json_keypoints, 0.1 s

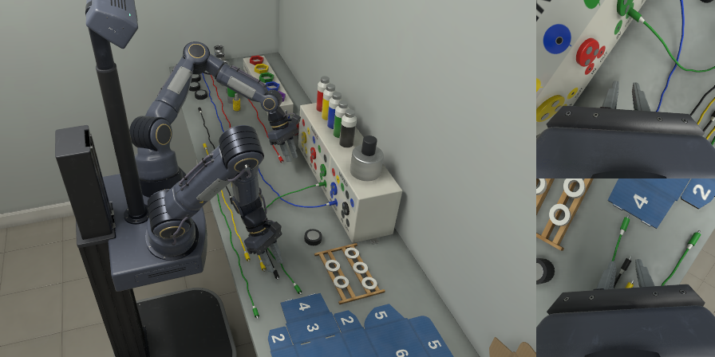R 347 -276 52, 26 -39 -88, -82 -57 1, 35. L 553 173 87, 23 -41 -88, -87 -50 1, 24. Base. Camera 19 -1293 1301, 22 73 -65, 96 -29 0
{"right": {"points": [315.7, -229.3, 158.0, 369.8, -260.8, 52.0, 324.4, -291.9, 52.4]}, "left": {"points": [525.2, 221.7, 193.4, 533.4, 161.6, 87.6, 571.6, 183.5, 87.2]}, "base": [0.0, 0.0, 0.000]}

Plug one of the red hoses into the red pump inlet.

{"right": {"points": [314.6, -230.0, 158.3, 369.2, -261.0, 52.5, 323.9, -292.2, 52.5]}, "left": {"points": [529.3, 257.7, 186.2, 528.2, 196.6, 80.6, 569.5, 211.9, 80.5]}, "base": [-0.2, 0.1, 0.000]}
